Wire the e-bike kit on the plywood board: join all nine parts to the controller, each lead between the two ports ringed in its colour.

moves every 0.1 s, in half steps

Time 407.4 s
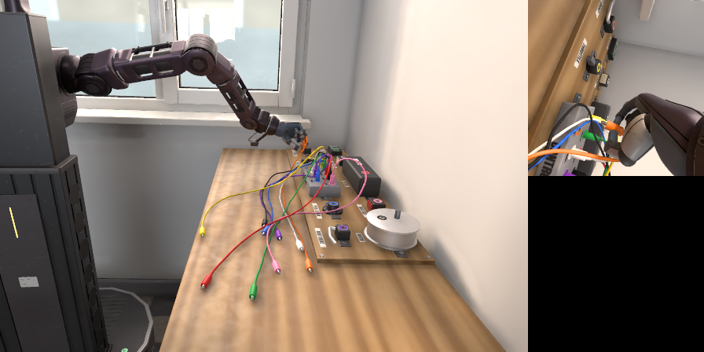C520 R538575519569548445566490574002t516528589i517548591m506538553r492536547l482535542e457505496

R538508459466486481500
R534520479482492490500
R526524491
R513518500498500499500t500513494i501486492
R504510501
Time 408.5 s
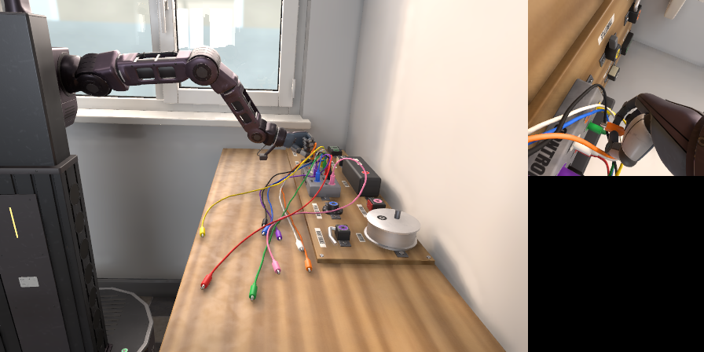C520 R545580515574537444562495578002t514528590i517547592m506538553r492536547l482535542e459512501

R496504499502500492500
R496512499506500487500
R497520501507500483500
R497522503507500485500
R497520503
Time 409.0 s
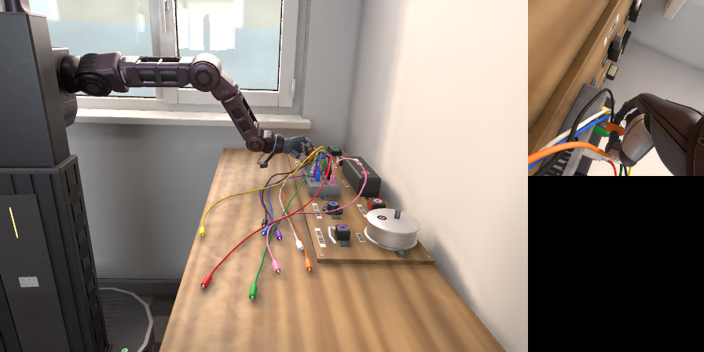C520 R545583515577532445561486578002t514528590i517547592m506538553r492536547l482535542e459517504

R496516501
R498510499
R498506499
R497506501t503516492i502485490
Rt503518490i502482488
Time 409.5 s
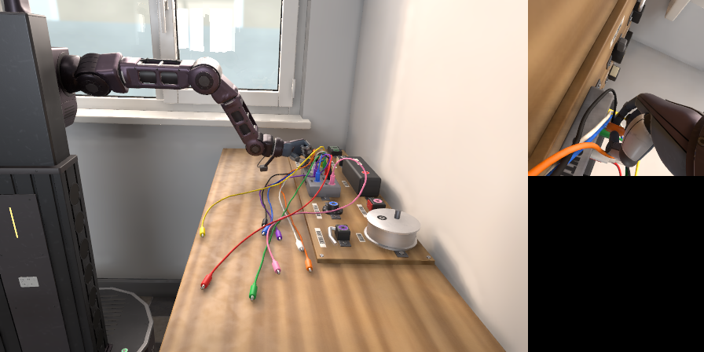C520 R545586515577531445561485578001t513528590i517547592m506538553r492536547l482535542e459520506

Rt504521487i503480485
Rt505523485i505478483
Rt506525482i506477480
Rt506527480i506475477
hold
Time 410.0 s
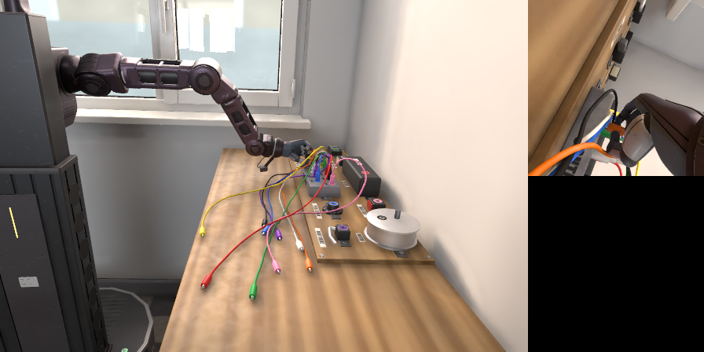C520 R545586515577531445561485578000t513529589i516547591m506538553r492536547l482535542e459520506

R497504501502498501500
R496506499504500501500t507527480
R496510499506500502500
R496512499
R496516499
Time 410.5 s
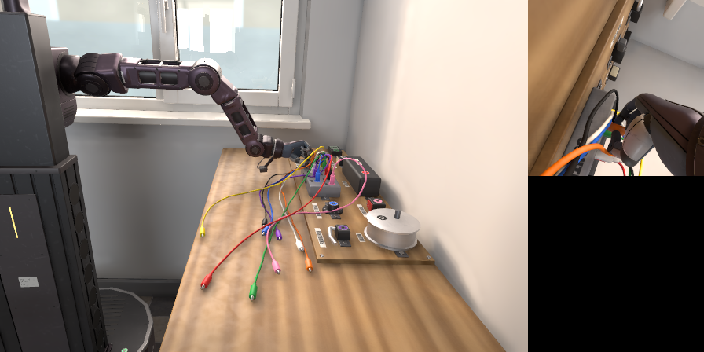C520 R544587515577533446561483577000t512531589i515549592m506538553r492536547l482535542e459520506

R496518499500500500500
R496520501
R496522501502498501500
R496524501
R496524501
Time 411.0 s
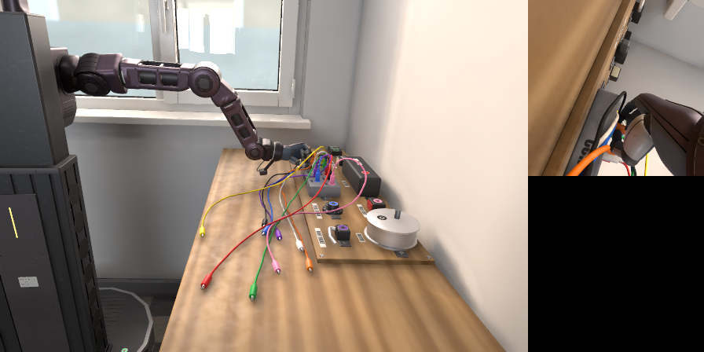C520 R544589514578533447561480577000t511533588i515550591m506538553r492536547l482535542e459523507

R494520500
hold
R497514501496500505500
R497506503491500508500t509522483
R499500504489500509500
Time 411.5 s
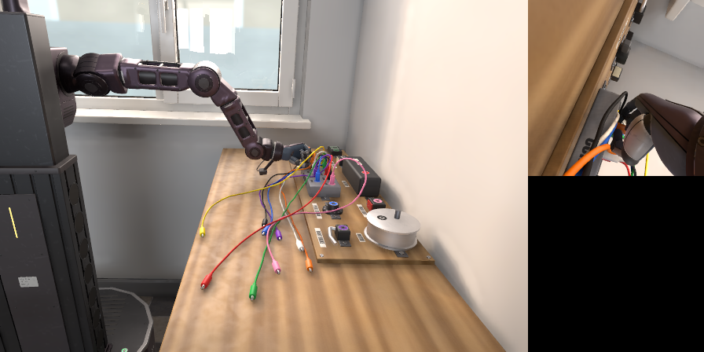C520 R544589514577533446561484577000t511533588i515551592m506538553r492536547l482535542e459522507

R499498504
hold
hold
Ri506472479
R497500503t506517489i505477485m500500502r500500501l500500501
Rt504503499i502492496m500499506r500499503l501498504
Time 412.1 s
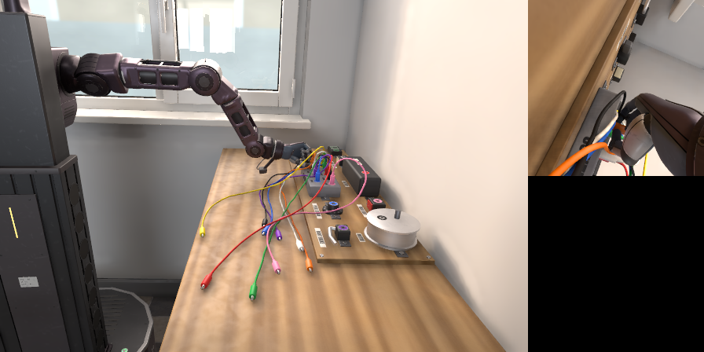C520 R544589515577534445561487578000t512532589i515550592m506537554r492536548l482535543e459521506

Rt503492502i499504500r500499505l501497505
R497500501t503491502i499506500m500500505r500499504l501498506
Rt502491501i498507499m500500505
Rt502492501i499505500r500500502
Rt501495500i499504500m499500502l500500501
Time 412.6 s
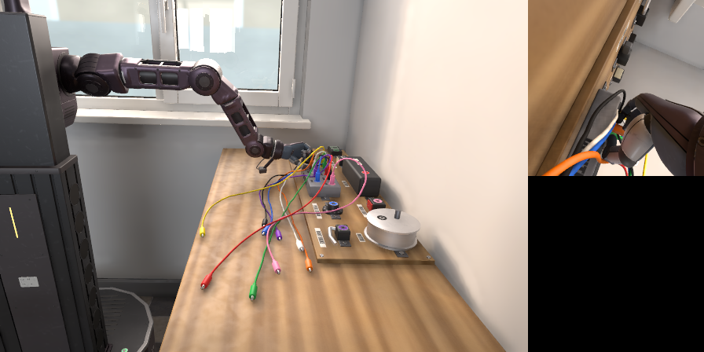C520 R544589515577534445561487578013t515521591i514557591m506536561r492535553l483533549e459521506

Rm499500502r500500502l500500501
hold
Ri499500500m500500502
R495500503t501500500m500501502r500499501
R490498505t500501500i500499500m500501502
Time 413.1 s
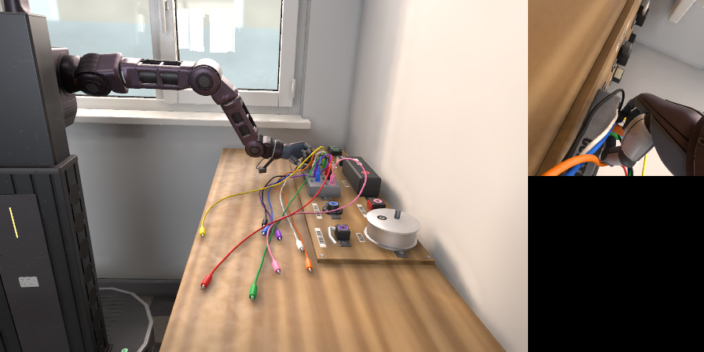C520 R544589515577534445561487578014t515520591i514558591m505536562r492534554l482533550e459521506

R479494512i500498500m500501502
R467488517t500501500m501500500
R451480516506502502500t500501500i500498500m500500499
R438472510513504506500t500502500
R426468502526510512500
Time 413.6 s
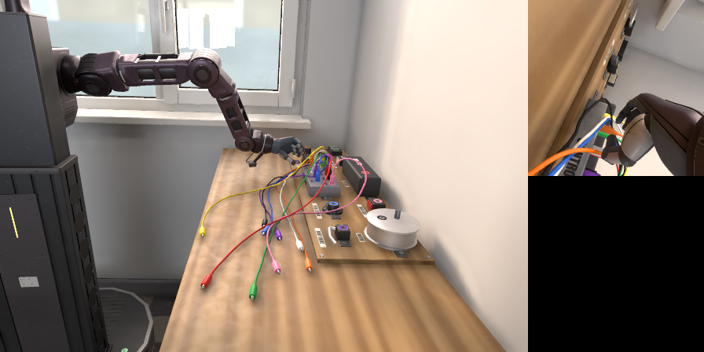C520 R534585518575539446563484576012t515522591i514556592m505537562r492534555l482533550e459514501

R418468493536514520500e486442437
R429474486549520526500
R445478481559524531500
R471482478565526533500
R490484478565528533500
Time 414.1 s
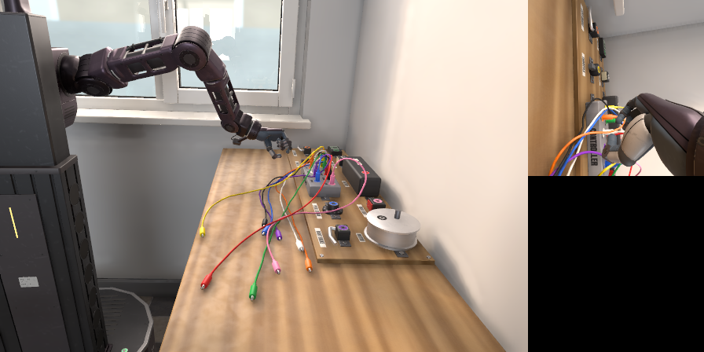C520 R520581514553575460580472553011t515523591i514556592m505537562r492534555l482533550e454501485

R503484478565526533500
R509484478565526535500
R512484476565526533500
R513486477565526533500
R526490477563526532500
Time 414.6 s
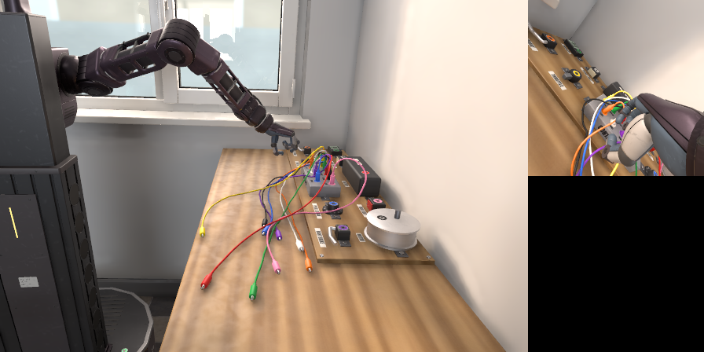C520 R522578510522597501596478518011t515523591i514556592m505537562r492534555l482533550e449498473

R541492477563526534500
R560490481559524531500
R574488483555522526500
R564488491541516517500
R543492497527510513500
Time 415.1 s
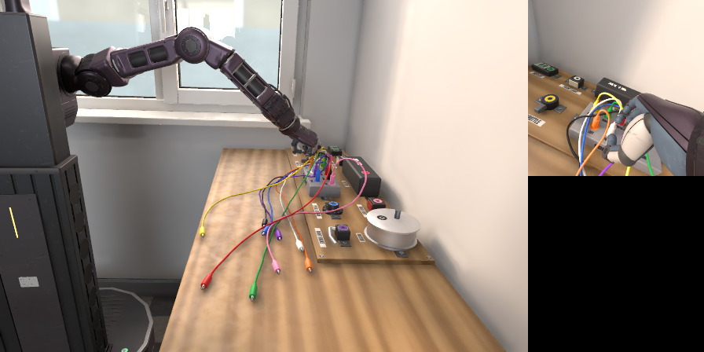C520 R535577507505593537600496496011t515523591i514556592m505537562r492534555l482533550e455499493

R521494498515506507500
hold
hold
hold
hold
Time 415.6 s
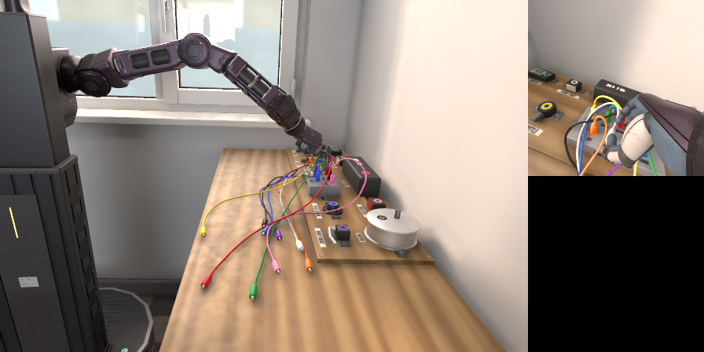C520 R538576507503590543600500494011t515523591i514556592m505537562r492534555l482533550e456503496

hold
hold
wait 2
R504504508
R511512512
R517524518i500501500
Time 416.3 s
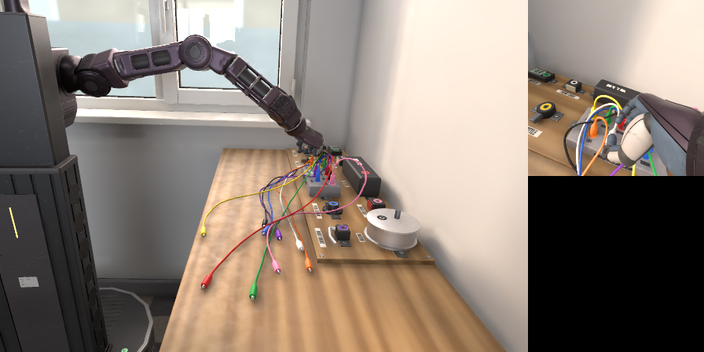C520 R540577507503590543600500494011t515523591i514556591m505537562r492534555l482533550e457505497

R519528525
R518528535502500501500
R512522542
R505516539
R502510534i499503502
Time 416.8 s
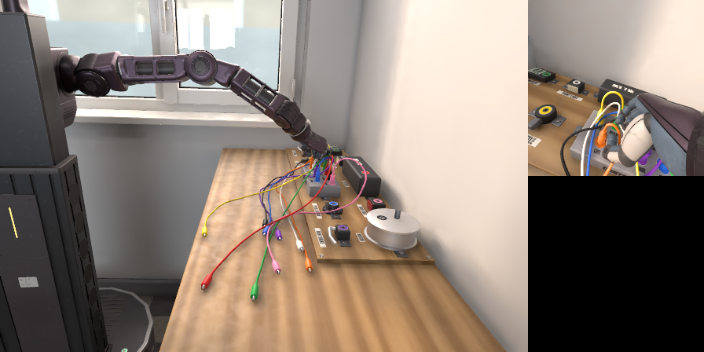C520 R544582513503590544600500493009t515523591i515554590m505537562r492534555l482532550e459515501

R499508525i499503503
Ri499503502
hold
hold
Rr499500501
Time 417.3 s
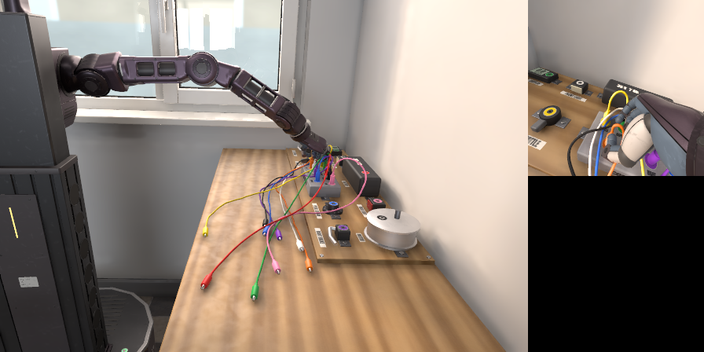C520 R544583516503590544600500493011t515523591i514557592m505537562r492534555l482533550e459515502

Rt500505500i501495500
Ri501494499
Rt500504500i501494499
Ri501494499
Ri501495500
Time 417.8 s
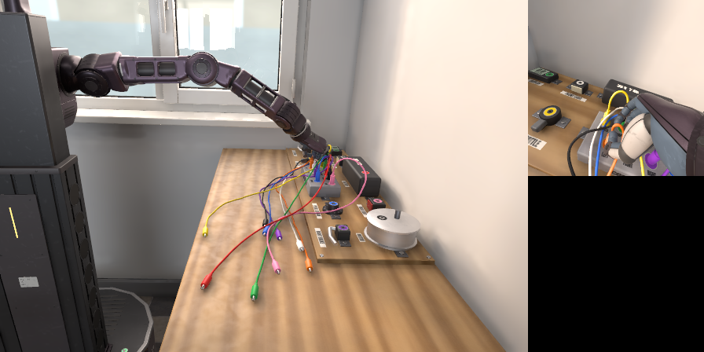C520 R544583516503590544600500494004t515528591i515551592m505537562r491533555l482533550e459515502

Rt500501500i501495500
Rt500496500i500495500
Ri500495500
Ri500495499
Ri501495499
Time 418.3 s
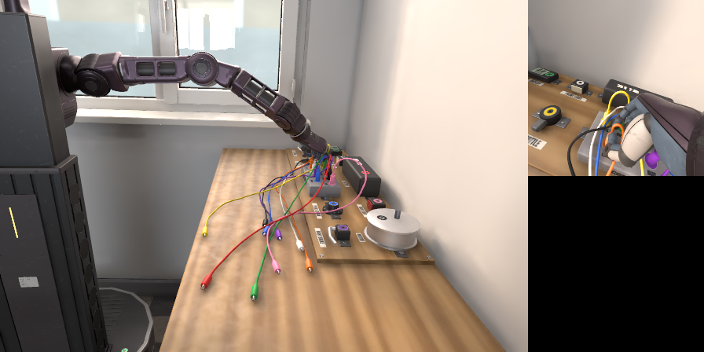C520 R544583516503590544600500494003t515525591i516544592m505537562r491533555l482533550e459515502

Ri501495498
Rt500502499i500499499
Rt501507498i501496497m500500499r500501498l500500499
Rt500505500i500498499m500500501r501500500l500501500
Rt500504501m500500501
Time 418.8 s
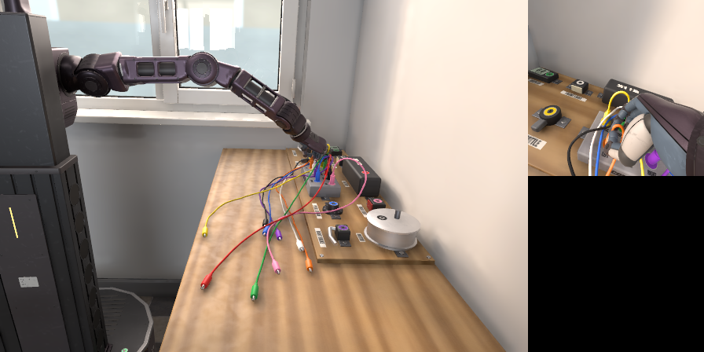C520 R544583516503590544600500494000t515528590i517541591m505537561r491534554l482533550e459515502

Rt499505500r500500501
Rt499506500
Rt500502500i501498499l500499500
Rt500506497i501494496m500500499r500500499l500500499
Rt501510494i502489492m500500497r500500497l500500498
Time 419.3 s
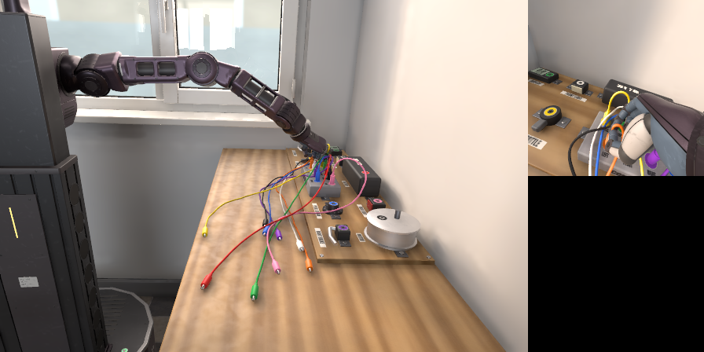C520 R544582516503590544600500494000t515530591i516542592m505537562r492534555l482533550e459515502

R497502503t501513492i502487490l501500498
R496506505t501513493m500500497l501500498
R496510505i502488491m500500497r500500498l501500498
R496514507r500500498
R496520507m500500497r500500498l500500498
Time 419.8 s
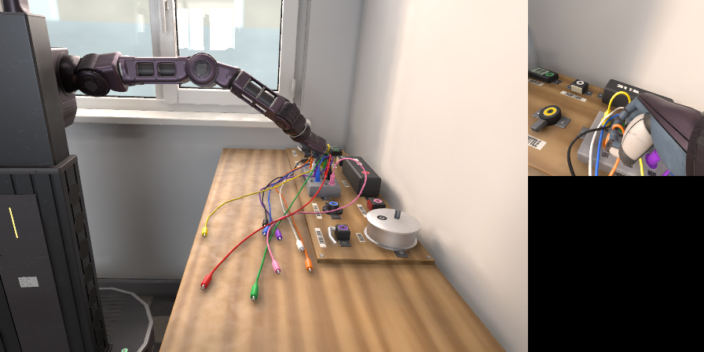C520 R544583516503590544600499494000t515530590i516541591m505537558r492534552l482533547e459516503

R495524509r500500498l500500498
R495524509t501512494m500500498r500500498
Rm500500498r500501498l500501498
R498518508i502489493m500500498
R496510507t501513496m500500498r500501498
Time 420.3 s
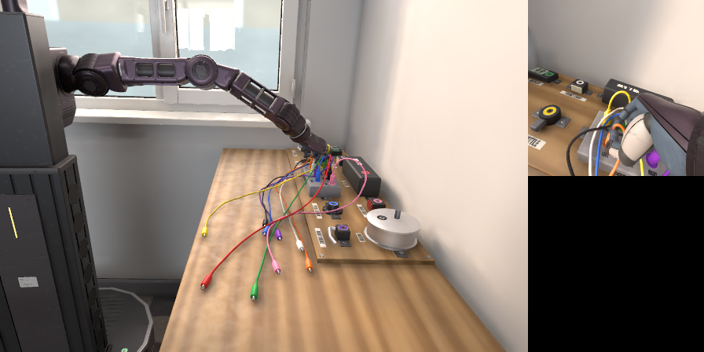C520 R544583516504590544600499493000t515529589i517541590m505537555r492534549l482534544e459518503

R496504507m500501498l500501499
Rr500501499
hold
hold
R496502505t501511495i502491493m500499500
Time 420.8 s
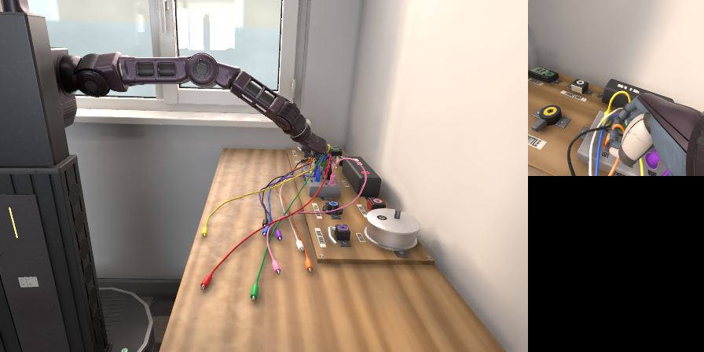C520 R544583516503590544600500494000t515530590i517541591m505538553r492535547l482535543e459516503

R496500505t500504498i500500498m500499504r500499503l501499502
Rt500496501i499511500m500497506r500499507l501498505
Rt499493502i498514501m500499505r500499506l501498506
R496500499t499491502i498514501m500500504r500499505
R496502492i498511501m500501506
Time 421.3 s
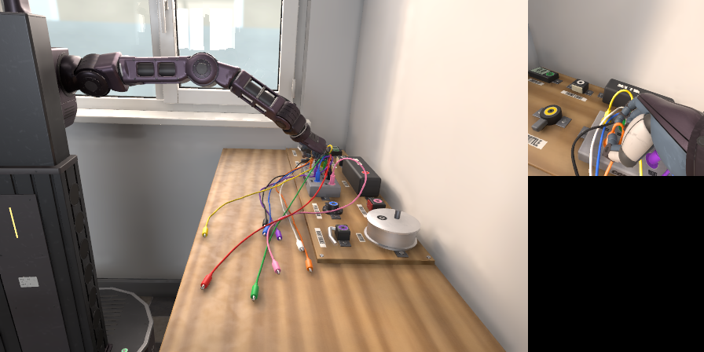C520 R544583516503590544600500494009t514523591i515554591m505537559r492534554l483533549e459516502

R493496483t500498500i499508501m500501506r499500504l500500501
R487488473i499507500m500501505
R480468462i499504500m500501503
R475450461
R473420464i499500500m500499500r500500499
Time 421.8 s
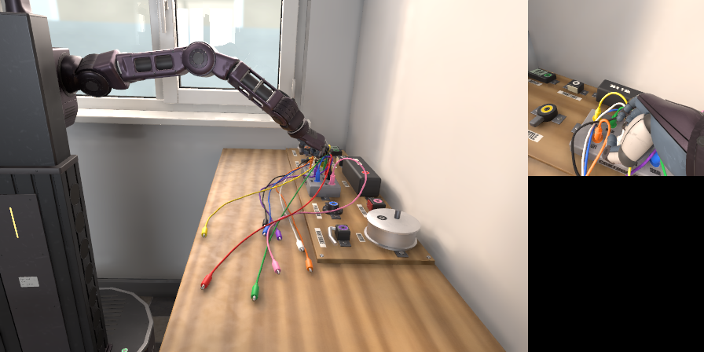C520 R541577509503590544600500494014t514522591i514561591m505538565r491534557l482533550e458508498

R474398477m500499498
R482382490i500497500
R489388501i500496500m500500498
R497410503
R497438503m500500499
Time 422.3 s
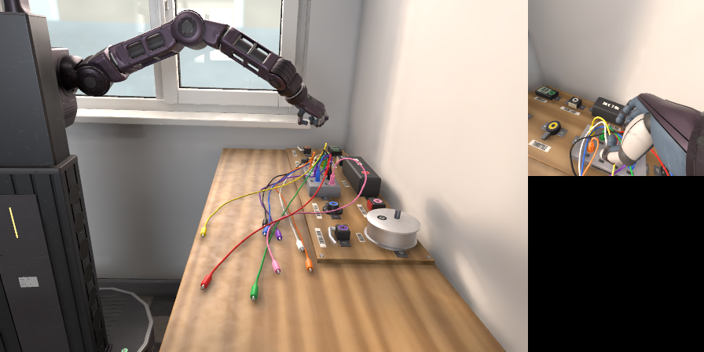C520 R538553507503590544600500493012t514522591i514557591m505537563r491534556l482533550e452490498

R497466501i500499500
R497486501i500499500
hold
hold
hold
R497496501
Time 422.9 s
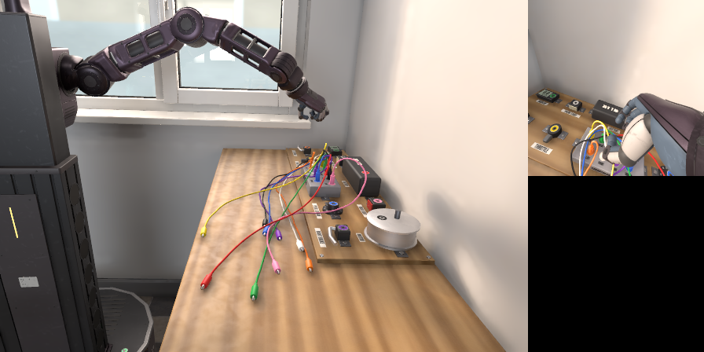C520 R538550507503590544600500494011t514522591i514556592m505537562r491534556l482533550e451489499

R497488501e503494499
R497478501e503482499
R496466501e503468499
R495456503e502462501
R497444503e499456502
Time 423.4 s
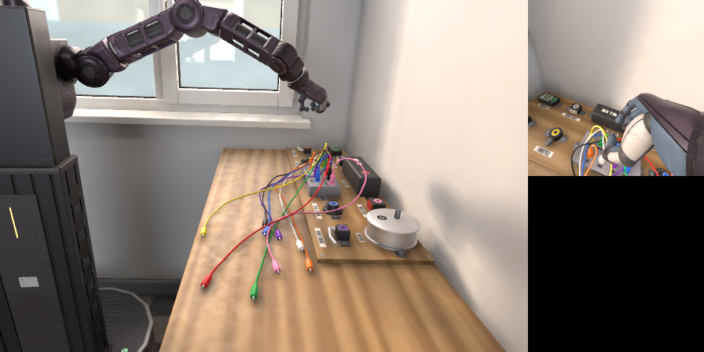C520 R538542507503590544600500494011t514522591i514556592m505537562r491534556l482533550e451483498

R497442503e501456503
R497444501e501456503
R497450501e502458501
R497452501e502458501
R496452501e502458501
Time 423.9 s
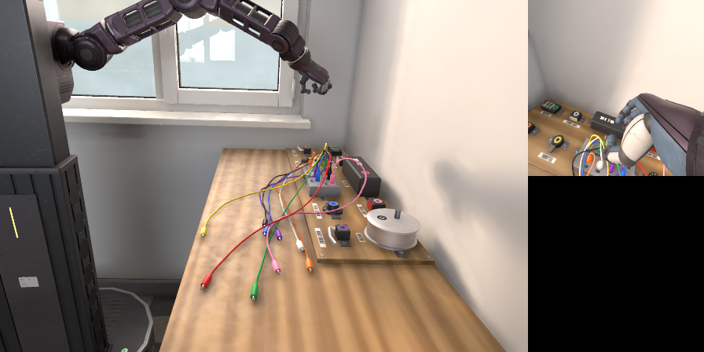C520 R538531507503590544600500494011t514522591i514556592m505537562r491534556l482533550e451471499

R496454501e502460501
R496454501e502460501
R497452503e504460501
R497454503e504458501
R497450503e504456501
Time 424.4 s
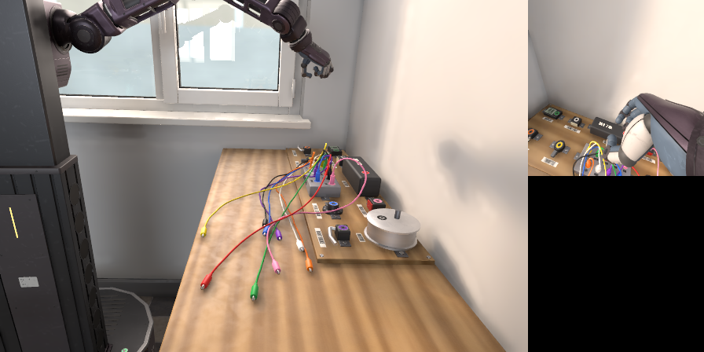C520 R538519507503590544600500494011t514522591i514556592m505537562r491534556l482533550e451459499

R496448501e502456501
R497452501e502460501
R496456501e504462501
R497456503e504460501
R497450503e502456501
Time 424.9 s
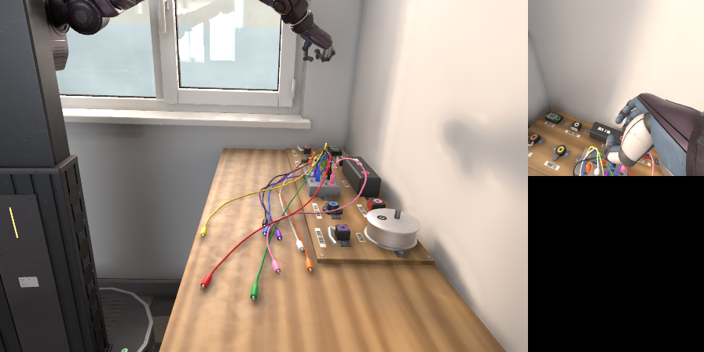C520 R538507507503590544600500494011t514522591i514556592m505537562r491534556l482533550e451448499

R497450503e502456501
R496454501e504458501
R496466501e504466499
R497478501e504480499
R497490503
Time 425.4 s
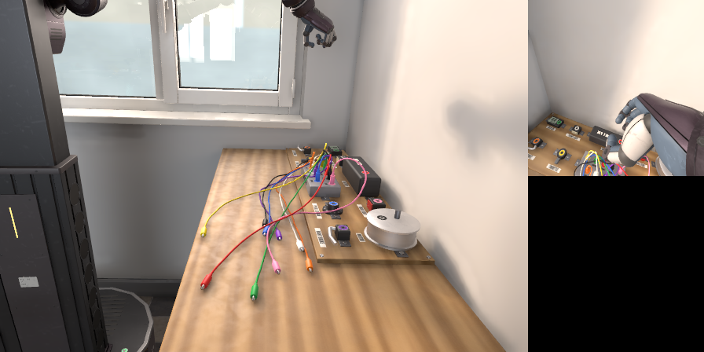C520 R538499507503590544600500494011t514522591i514556592m505537562r491534556l482533550e451438498

hold
hold
hold
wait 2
B500498497
B499494491
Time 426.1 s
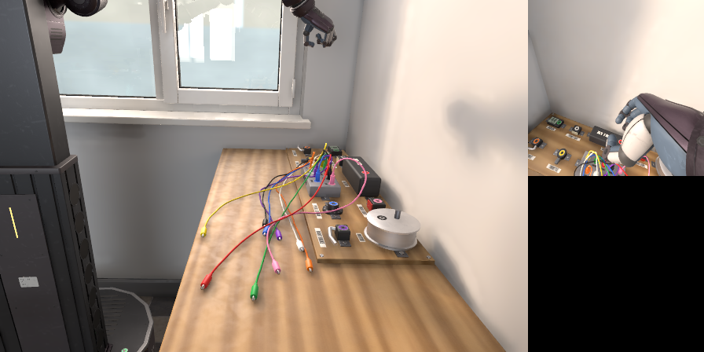C520 R538499507503590544600500493011t514522591i514556592m505537562r491534556l482533550e452437498

B498487481
B497481471
B497474461
B496469453
B494463445
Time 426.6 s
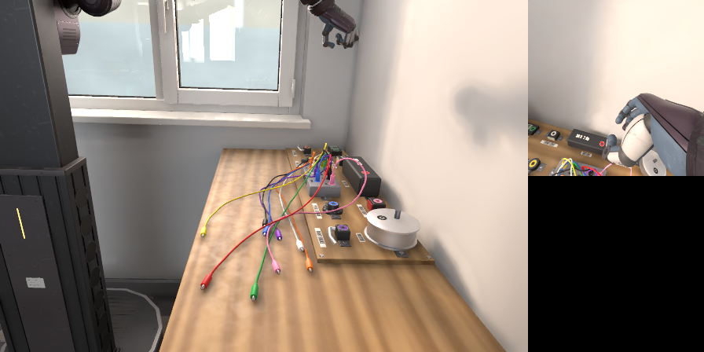C520 R551499485507590543598500482011t514522591i514556592m505537562r491534556l482533550e464438486

B493458437
B492454431
B491451426
B490447420
B490446418
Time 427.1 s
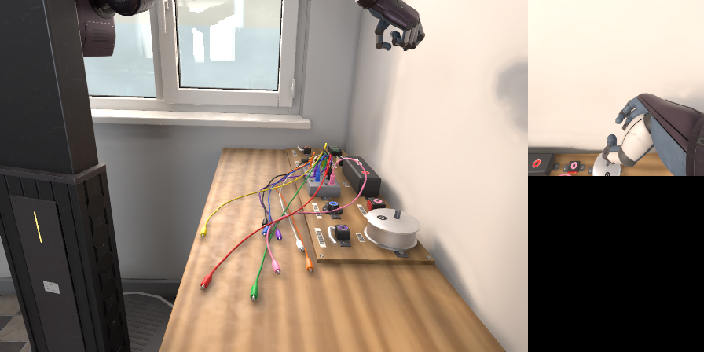C520 R569499429518590540591500459011t514522591i514556592m505537562r491534556l482533550e485438452

B490444415
B490444415
B489444413
B489444414
B490447419
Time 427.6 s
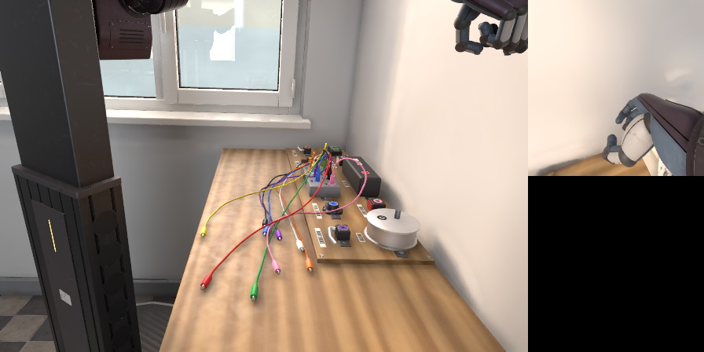C520 R572499358529590533574500433011t514522591i514556592m505537562r491534556l482533550e498437406

B491448422
B491451426
B492455431
B493459438
B495464445
